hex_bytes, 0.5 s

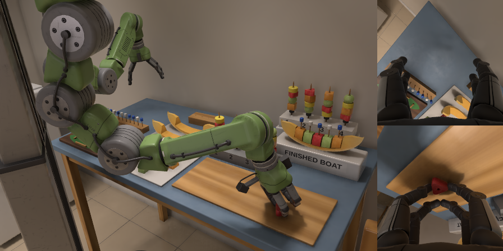R 205 552 656, 37 92 11, -29 0 96, 25, tips 18 -20 146, 18 21 146, -18 7 142, -18 -7 142. L -228 408 1408, 8 98 19, 99 -10 7, 126, tips 18 74 147, 18 -74 147, -18 -74 147, -18 74 147. Base. Camera 583, -3 43 90, 100 8 0

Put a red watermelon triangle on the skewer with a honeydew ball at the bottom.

71988D674800800800EA3800800800800800800800800800800800800800800800800800800000800800800800800800800800800800800800800800800
